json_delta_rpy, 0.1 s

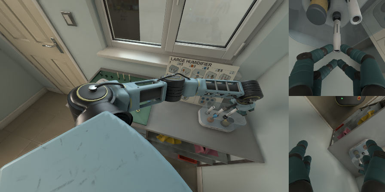R 431 -199 347, 0 0 -100, 0 100 0, 112, tips 19 -66 131, 19 66 131, -19 66 131, -19 -66 131. L 696 -27 148, 54 -22 -81, 37 93 0, 10, tips 19 13 130, 19 -13 130, -19 -4 131, -19 7 131. Base. Head 54 52. Camera 99 60 616, 36 50 -79, 81 -59 0

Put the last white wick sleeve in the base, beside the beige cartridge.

{"left": {"position": {"x": -0.5, "y": -0.7, "z": -4.0}, "grip": 0.00}}
